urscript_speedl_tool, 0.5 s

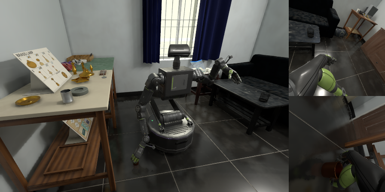R -91 1090 898, -40 91 13, -31 0 -95, 49, tips 15 16 124, 21 80 125, 4 79 125, -13 75 122, -28 76 109. L 798 379 1130, -8 57 -82, -95 -30 -12, 96, tips 15 12 123, 21 -106 124, 4 -106 125, -13 -107 122, -28 -104 102. Base. Camera 1142, 0 42 91, 100 1 0

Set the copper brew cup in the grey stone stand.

speedl(in_tool([-0.010, 0.000, -0.022, 0.00, 0.00, 0.00]), a=5) # right
rq_move(168) # right
set_thumb([0.000, 0.000, 0.000]) # right
set_index([0.000, -0.005, 0.000]) # right
set_middle([0.000, -0.003, 0.000]) # right
set_ring([0.000, -0.004, 0.000]) # right
set_little([0.000, -0.003, 0.000]) # right
speedl(in_tool([0.016, 0.008, -0.013, 0.00, 0.00, 0.00]), a=5) # left
rq_move(0) # left
set_thumb([0.000, 0.000, 0.000]) # left
set_index([0.000, 0.000, 0.000]) # left
set_middle([0.000, 0.000, 0.000]) # left
set_ring([0.000, 0.000, 0.000]) # left
set_little([0.000, 0.000, 0.000]) # left
set_base([0.000, 0.000, 0.000])
